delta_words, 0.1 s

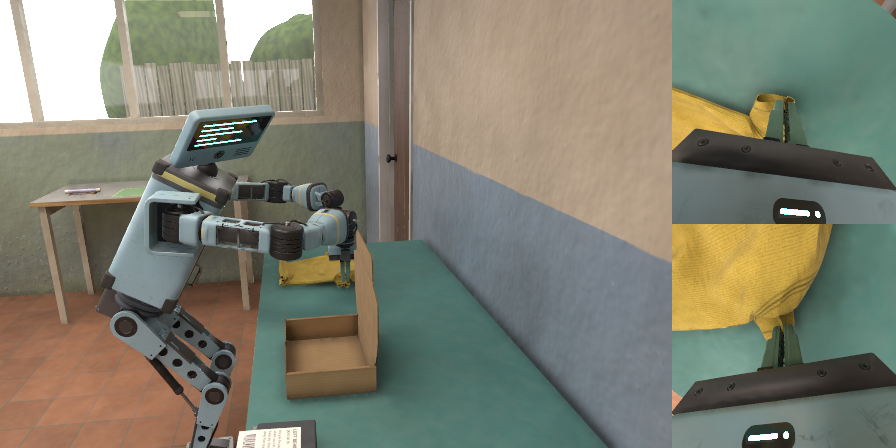R 10 660 1655, 0 100 0, 100 0 6, 4. L -31 662 1990, -1 100 0, 95 1 32, 4. Base. Camera 693, -1 27 96, 100 3 0

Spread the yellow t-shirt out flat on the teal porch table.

R near 7 cw 4 open 2 L right 2 up 1 away 2 tipaway 0 open 1 B500500500
